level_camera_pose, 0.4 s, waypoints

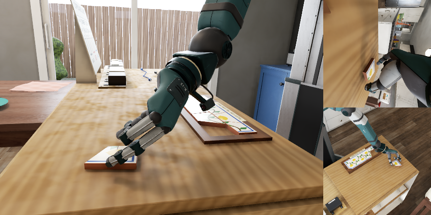R -60 160 324, -78 63 -2, 3 0 -100, 48, tips 15 4 124, 16 91 125, 6 44 74. Camera 203, 1 29 96, 100 -3 0
R485540331422563498503500400048t500500500i500500500m500500500

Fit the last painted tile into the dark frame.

R486543331422562498502500400037t500508500i500491500
